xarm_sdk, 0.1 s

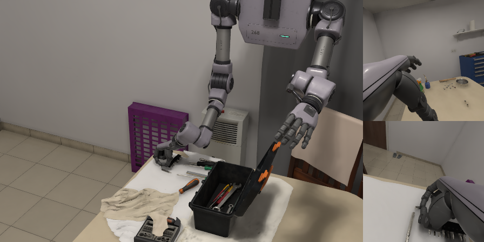R 398 -358 9, 24 -9 -97, -33 -94 0, 0, tips 15 38 108, 21 49 110, 5 44 67, -12 42 59, -27 39 54. L 776 210 486, 52 -41 -75, -85 -19 -49, 96, tips 15 28 115, 28 -122 113, 5 -123 114, -18 -123 111, -43 -116 92. Base. Camera 1916 420 1168, -80 -36 -48, -41 91 0
right.set_servo_cartesian([397.8, -358.5, 8.7, 179.9, -15.0, -19.2])
right.set_gripper_position(0)
right.move_thumb(15.1, 37.9, 108.2)
right.move_index(21.0, 48.9, 109.8)
right.move_middle(5.0, 43.7, 66.6)
right.move_ring(-11.6, 41.6, 59.4)
right.move_little(-27.5, 39.2, 53.6)
left.set_servo_cartesian([775.6, 210.3, 485.9, -147.0, -26.8, -93.6])
left.set_gripper_position(850)
left.move_thumb(15.0, 28.5, 115.0)
left.move_index(27.8, -122.3, 113.3)
left.move_middle(5.0, -123.1, 114.5)
left.move_ring(-17.8, -123.0, 111.3)
left.move_little(-42.9, -116.3, 92.2)
base.move(0.0, 0.0, 0.0)

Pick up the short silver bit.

right.set_servo_cartesian([401.0, -355.7, 27.7, 180.3, -14.6, -18.3])
right.move_thumb(15.7, 42.1, 106.9)
right.move_index(20.1, 44.7, 107.0)
right.move_middle(5.0, 43.6, 66.7)
right.move_ring(-11.6, 40.9, 59.9)
right.move_little(-27.5, 39.2, 54.6)
left.set_servo_cartesian([779.3, 205.0, 505.8, -150.6, -43.5, -85.9])
left.move_thumb(15.0, 17.4, 120.0)
left.move_index(26.8, -111.3, 121.3)
left.move_middle(5.0, -112.1, 122.5)
left.move_ring(-16.8, -112.0, 118.3)
left.move_little(-41.9, -111.3, 96.2)
